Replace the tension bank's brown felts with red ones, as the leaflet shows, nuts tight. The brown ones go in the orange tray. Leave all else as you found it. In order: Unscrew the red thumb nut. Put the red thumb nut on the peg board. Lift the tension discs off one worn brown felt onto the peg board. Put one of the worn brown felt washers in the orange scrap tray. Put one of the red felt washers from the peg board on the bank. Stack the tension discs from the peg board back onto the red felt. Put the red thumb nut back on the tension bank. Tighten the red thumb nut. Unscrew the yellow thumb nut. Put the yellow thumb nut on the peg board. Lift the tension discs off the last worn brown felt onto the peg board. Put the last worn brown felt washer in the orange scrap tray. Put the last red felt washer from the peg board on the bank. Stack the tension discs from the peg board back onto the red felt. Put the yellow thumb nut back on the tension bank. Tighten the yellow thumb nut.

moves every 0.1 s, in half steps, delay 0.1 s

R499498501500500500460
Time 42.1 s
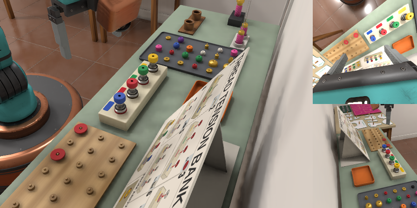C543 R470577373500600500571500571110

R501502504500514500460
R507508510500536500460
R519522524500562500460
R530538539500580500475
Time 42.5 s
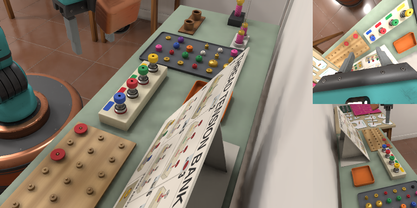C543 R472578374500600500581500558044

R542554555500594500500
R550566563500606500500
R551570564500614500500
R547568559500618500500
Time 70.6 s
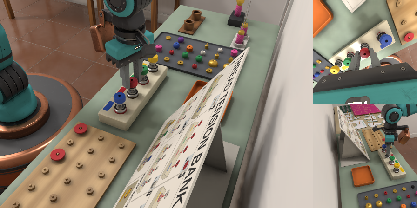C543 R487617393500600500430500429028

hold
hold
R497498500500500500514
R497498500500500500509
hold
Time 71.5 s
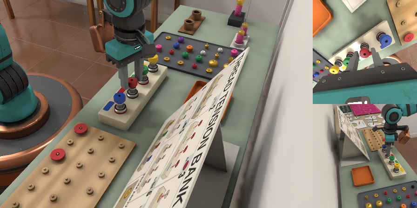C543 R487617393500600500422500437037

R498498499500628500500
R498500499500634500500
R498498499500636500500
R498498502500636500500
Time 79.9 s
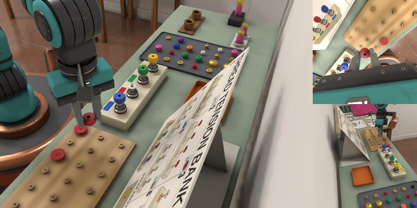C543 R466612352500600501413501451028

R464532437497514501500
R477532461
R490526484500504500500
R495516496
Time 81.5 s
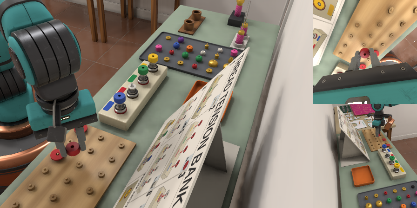C543 R460620341500600500409500458028

R509530500
R509548500
R504548500
R501538503
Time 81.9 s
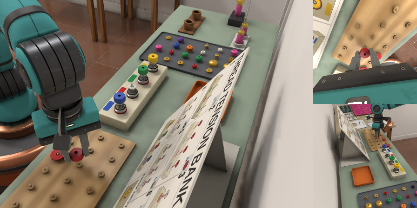C543 R461626341500600500409500458028

R499522502
R499510502
hold
hold
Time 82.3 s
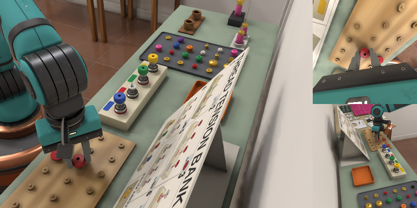C543 R461630341500600500409500458028

hold
R499498502500500500515
R499498502500500500511
hold
hold
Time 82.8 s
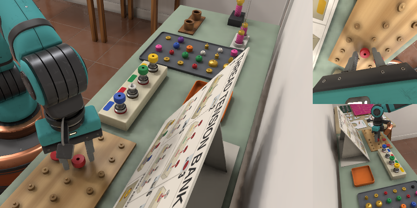C543 R461630341500600500409500458039

R499494502
R499482502
R502466505
R509450519498496499500
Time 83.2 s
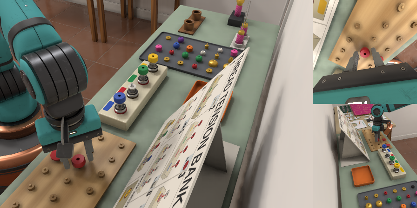C543 R461628341500600500409500458039

R518442537498492499500
R531442565500486500500
R542442587500482500500
R550446604500480500500
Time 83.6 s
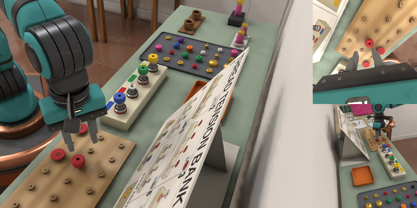C543 R466619350500600500412500452039

R554446614500478500500
R556454618500476500500
R558464619500476500500
R558474621500476500500
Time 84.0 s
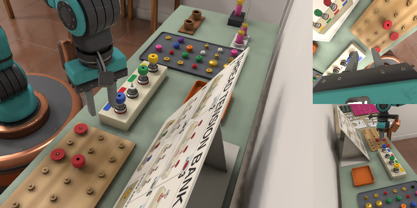C543 R475611369500600499419499441039

R558484621501476498500
R552492612503478500500
R544500594503480500500
R532512566503486500500
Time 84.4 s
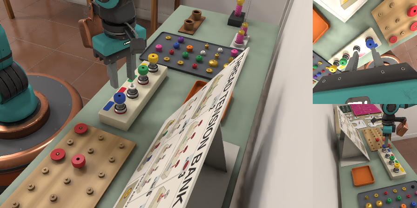C543 R484609386500600499427499432039

R521522542501490499500
R509522520
R503516509
hold
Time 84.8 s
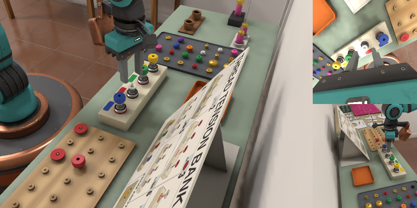C543 R487612393500600500431500428039

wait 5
R497498500
hold
hold
R497510500
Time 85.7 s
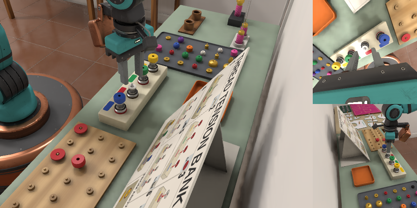C543 R487613393500600500431500428039

R497524500
R497544500
R497554500
R497552500
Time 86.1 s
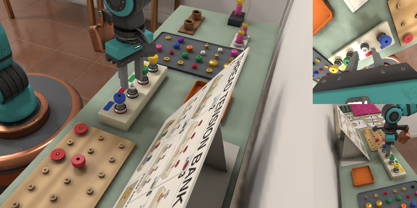C543 R487618393500600500431500428039

R497542500
R499524501
R499514501
hold
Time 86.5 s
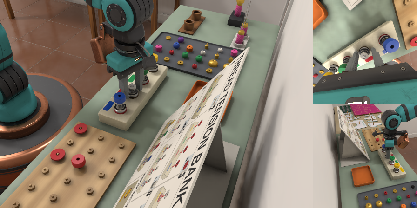C543 R487625393500600500430500428039

hold
hold
R497498500500500500483
hold
hold
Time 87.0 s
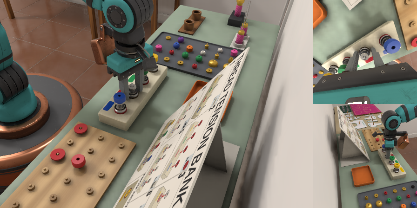C543 R487626393500600500431500428031

hold
hold
R499498501500500500493
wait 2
R497484500
R497468500
R497450500
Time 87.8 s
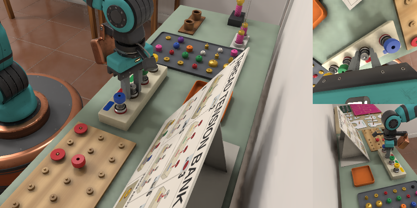C543 R487624393500600500431500428028

R497442500
R497432500
R496428496
R488436481500504500500
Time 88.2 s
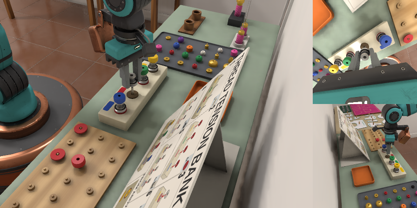C543 R487615393500600500431500428028

R478454460500508500500
R463478430500516500500
R449496407500520500500
R438512388500524500500
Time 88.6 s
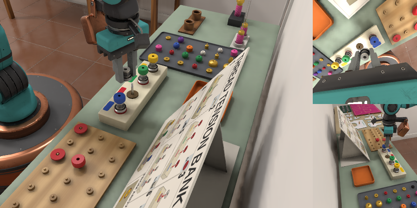C543 R483608386500600500427500432028

R436520383499524501500
R442534394499522502500
R452544412499520502500
R468550442
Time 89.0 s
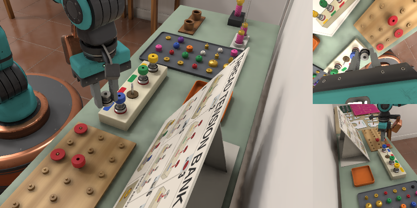C543 R473612367500600501418500443028

R479548466497508501500
R492534487
R495520497
hold
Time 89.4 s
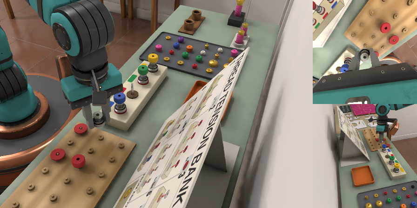C543 R470620361500600500415500447028

R499502502
hold
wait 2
R497516501
R496534502
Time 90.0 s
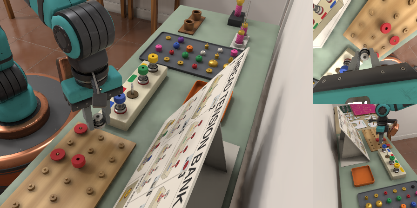C543 R470621361500600500415500447028

R496550502
R497552501
R497540501
R499526502
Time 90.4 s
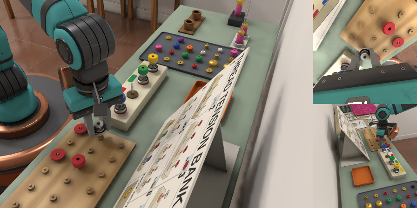C543 R470629361500600500415500447028

R499508502
hold
hold
R499498502501500498515
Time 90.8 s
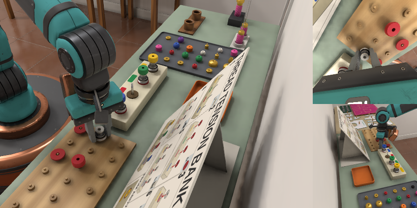C543 R470631361500600500415500447028

R499498502501500498513
hold
hold
R497496501
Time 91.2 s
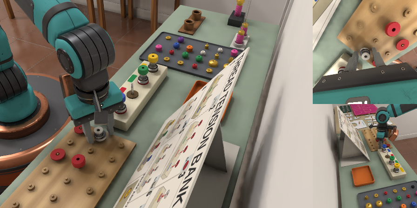C543 R470631361500600500415500447041

R497482501
R499462502
R503432507
R506410513500498500500
R513402527500494500500
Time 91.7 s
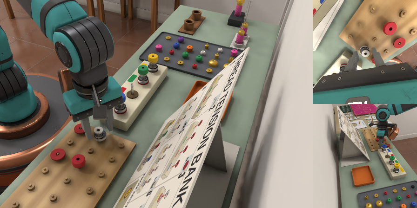C543 R470625361500600500415500447041

R520410543500490500500
R532432561500486500500
R540454577500484500500
R551474594500480500500
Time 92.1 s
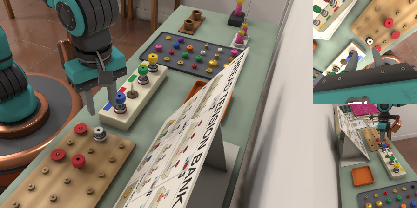C543 R473611367500600500418500443041

R555486608500478500500
R554494606500478500500
R548504595500480500500
R535516569501486499500
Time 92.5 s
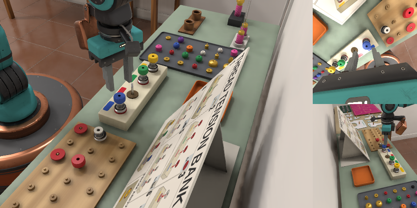C543 R483608385500600499426499432041

R521524545501490499500
R510524521
R503516509
R500508503
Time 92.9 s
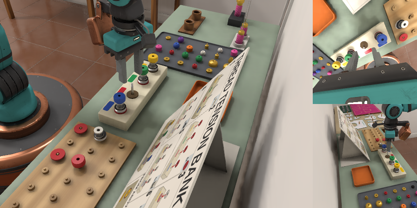C543 R487612393500600500431500428041

hold
hold
hold
R497510500
R497526500
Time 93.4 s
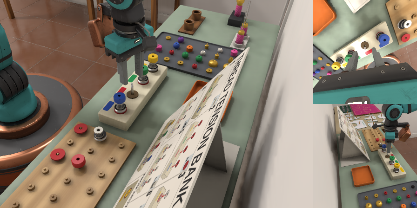C543 R487613393500600500431500428041

R499548501
R499558501
R499556501
R497544500
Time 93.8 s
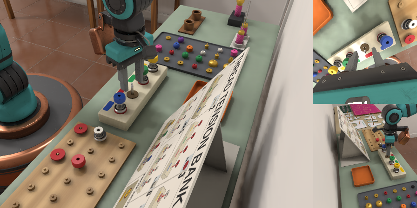C543 R487620393500600500431500428041

R497528500500500500500
R497516500
hold
R499500501
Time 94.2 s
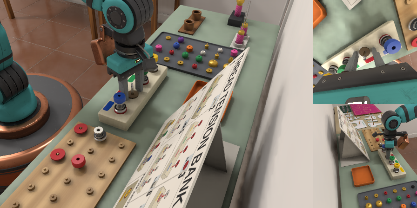C543 R487626393500600500431500428041

hold
R499498501500500500485
hold
hold
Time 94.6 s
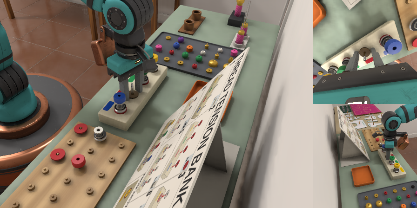C543 R487627393500600500431500428031

hold
hold
R499496501500500500494
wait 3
R499482499
R499466499
R497444500
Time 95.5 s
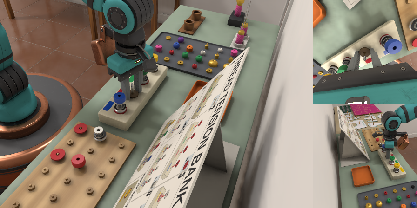C543 R487625393500600500431500428031

R499432501
R499420501
R503418503
R517432512500498500500
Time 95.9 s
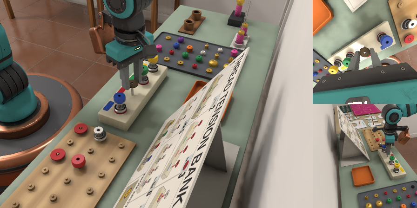C543 R487614393500600500431500428031

R538454525500496500500
R571484537500492500500
R598508545500490500500
R619522543500488500500
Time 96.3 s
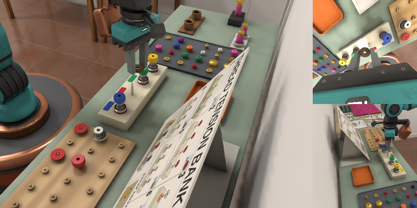C543 R495607397500600500432500426031

R628530535501488499500
R635530521502488499500
R634530508502488499500
R626530494500488497500
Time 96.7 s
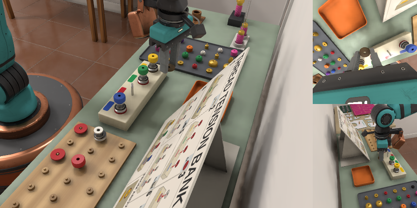C543 R517612403499600500438499422031

R607532485500490497500
R576534485500492497500
R546534489
R520526493
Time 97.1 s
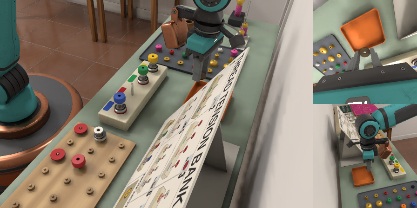C543 R534617401499600500442500419031

R507514495
R499506498
hold
hold
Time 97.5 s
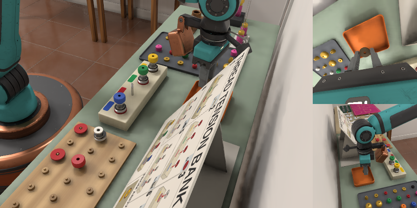C543 R536621400500600500443500418031

hold
R497510500
R497524500
R497544500
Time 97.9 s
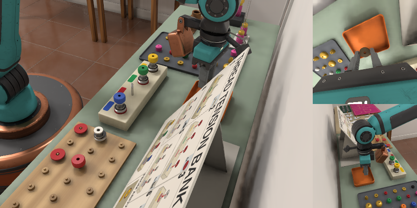C543 R536623400500600500443500418031

R497554500
R497550500
R498538501
R498524501
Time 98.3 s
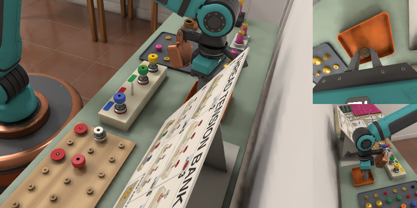C543 R536632400500600500443500418031

R498512501
R497504500
hold
hold
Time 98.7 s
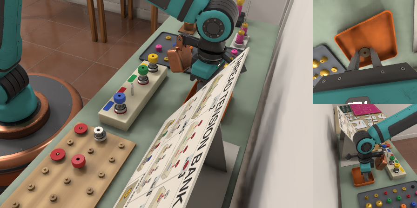C543 R536634400500600500443500418031

hold
R497498500500500500515
R497498500500500500510
hold
R498496501
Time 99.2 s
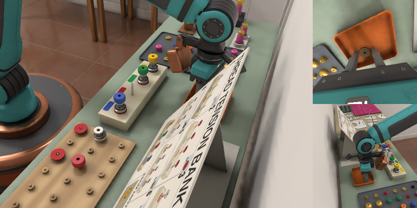C543 R536634400500600500443500418041

R498486501
R498470501
R493452500
R484438501499502498500
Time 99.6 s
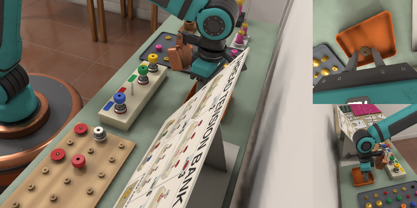C543 R536632400500600500443500418041

R463432503499504498500
R435436509500508500500
R405440508500512500500
R384444508500516500500
